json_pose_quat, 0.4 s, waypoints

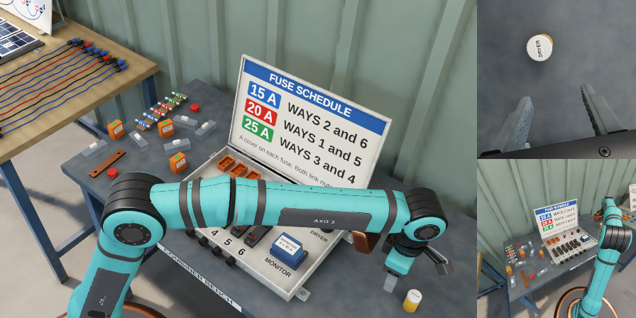R 331 -722 89, 0 0 -100, -96 27 0, 57. Camera -330 -598 1032, 67 26 -70, 35 -94 -1
{"arm": {"position": [0.331, -0.722, 0.089], "rotation": [0.001, -0.605, 0.797, 0.000], "gripper": 0.057}}

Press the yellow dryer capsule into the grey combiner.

{"arm": {"position": [0.324, -0.776, 0.088], "rotation": [0.001, -0.608, 0.794, 0.001]}}
